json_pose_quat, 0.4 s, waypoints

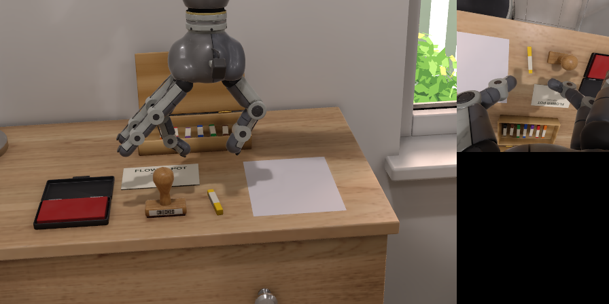R 376 481 89, -13 4 -99, -9 99 5, 54, tips 0 -41 169, 30 124 158, 0 37 170, -30 124 158. Camera -672 502 576, 90 -4 -43, -7 -100 -4
{"arm": {"position": [0.376, 0.481, 0.089], "rotation": [0.064, 0.045, -0.997, -0.024], "gripper": 0.054, "thumb": [0.000, -0.041, 0.169], "index": [0.030, 0.124, 0.158], "middle": [0.000, 0.037, 0.170], "ring": [-0.030, 0.124, 0.158]}}

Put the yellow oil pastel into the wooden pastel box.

{"arm": {"position": [0.376, 0.481, 0.044], "rotation": [0.184, 0.033, -0.980, -0.069], "gripper": 0.050, "thumb": [0.000, -0.039, 0.161], "index": [0.030, 0.125, 0.157], "middle": [0.000, 0.034, 0.160], "ring": [-0.030, 0.125, 0.157]}}
